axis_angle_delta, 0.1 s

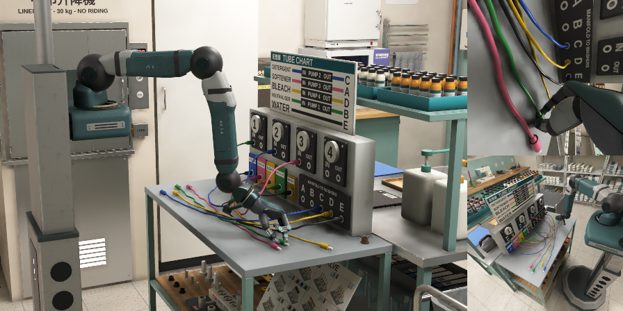R 515 -338 14, 5 -62 -79, 100 7 1, 3, tips 15 34 124, 15 61 126, 6 44 74. Camera -392 -2022 707, 40 89 -22, 91 -41 0

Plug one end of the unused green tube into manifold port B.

position: -0.3 0.0 -0.5; rotation: 0.50 0.87 0.01 0.7; gripper: 0.0; thumb: 0.3 2.8 -1.2; index: 0.6 -2.9 -1.5; middle: 0.0 0.0 -0.3
